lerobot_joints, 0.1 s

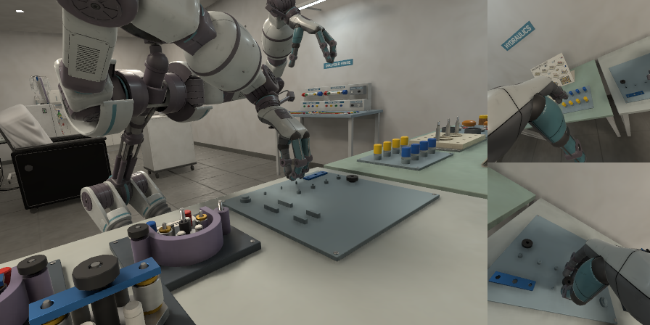R joints 147 25 -115 124 -109 90 -49, 640 -21 44, 0 0 -100, 84 -54 0, 20, tips 22 37 153, 33 75 154, 9 78 154. L joints 122 78 -43 126 90 -102 44, 540 381 346, 0 0 -100, -100 0 0, 119, tips 22 14 152, 30 -130 154, 6 -130 154. Torso joints 334. Camera 940 -677 241, -55 80 -23, 83 55 -7
{"right_j1.pos": 147.1, "right_j2.pos": 25.3, "right_j3.pos": -115.0, "right_j4.pos": 123.7, "right_j5.pos": -109.3, "right_j6.pos": 89.8, "right_j7.pos": -49.4, "right_grip.pos": 17, "right_thumb_x.pos": 22.0, "right_thumb_y.pos": 36.7, "right_thumb_z.pos": 152.8, "right_index_x.pos": 33.4, "right_index_y.pos": 75.3, "right_index_z.pos": 153.9, "right_middle_x.pos": 8.9, "right_middle_y.pos": 78.4, "right_middle_z.pos": 154.4, "left_j1.pos": 122.4, "left_j2.pos": 78.5, "left_j3.pos": -42.8, "left_j4.pos": 125.5, "left_j5.pos": 89.6, "left_j6.pos": -101.9, "left_j7.pos": 44.0, "left_grip.pos": 100, "left_thumb_x.pos": 21.5, "left_thumb_y.pos": 13.6, "left_thumb_z.pos": 151.9, "left_index_x.pos": 29.9, "left_index_y.pos": -129.6, "left_index_z.pos": 153.6, "left_middle_x.pos": 5.8, "left_middle_y.pos": -130.1, "left_middle_z.pos": 154.5, "t1.pos": 334.4}

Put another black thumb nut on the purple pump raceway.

{"right_j1.pos": 150.0, "right_j2.pos": 35.2, "right_j3.pos": -116.7, "right_j4.pos": 129.1, "right_j5.pos": -114.5, "right_j6.pos": 83.6, "right_j7.pos": -62.5, "right_grip.pos": 4, "right_thumb_x.pos": 23.0, "right_thumb_y.pos": 49.7, "right_thumb_z.pos": 149.8, "right_index_x.pos": 32.4, "right_index_y.pos": 69.3, "right_index_z.pos": 152.9, "right_middle_x.pos": 8.7, "right_middle_y.pos": 71.5, "right_middle_z.pos": 152.4, "left_j1.pos": 122.5, "left_j2.pos": 78.2, "left_j3.pos": -42.8, "left_j4.pos": 125.6, "left_j5.pos": 89.6, "left_j6.pos": -102.2, "left_j7.pos": 44.2, "left_grip.pos": 100, "left_thumb_x.pos": 21.5, "left_thumb_y.pos": 13.6, "left_thumb_z.pos": 151.9, "left_index_x.pos": 29.9, "left_index_y.pos": -129.6, "left_index_z.pos": 153.6, "left_middle_x.pos": 5.8, "left_middle_y.pos": -130.1, "left_middle_z.pos": 154.5, "t1.pos": 334.3}
